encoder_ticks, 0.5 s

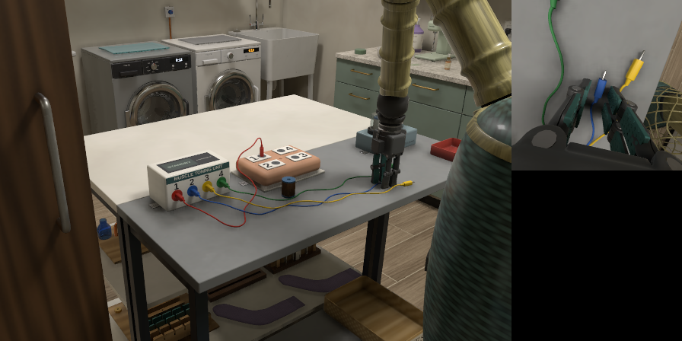R joints 146 8 -43 129 41 -26 41, 448 -550 879, 0 -1 -100, -87 50 0, 30. Torso joints 572. Base. Camera 82 774 1478, 48 -78 -40, -85 -52 0
3709,2140,1561,3513,2517,1752,2517,30,572,0,0,2048

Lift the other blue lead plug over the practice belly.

3710,2142,1562,3514,2515,1754,2512,0,571,0,0,2048
